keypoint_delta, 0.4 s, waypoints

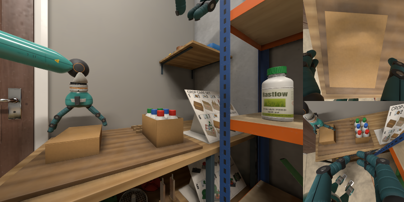R 71 -175 188, -20 78 60, 95 0 31, 15, tips 0 -16 145, 12 16 147, -12 16 147. L -292 109 418, -5 99 14, 91 -1 41, 126, tips 0 90 136, 12 -91 136, -12 -90 136. Base. Head 23 0. Camera 198, 0 0 100, 100 0 0

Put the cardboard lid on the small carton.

R501500500503500501494500499t500500500i500500500m500500500 L500521500501499500501499500t500500500i500501501m500501501 B501500500
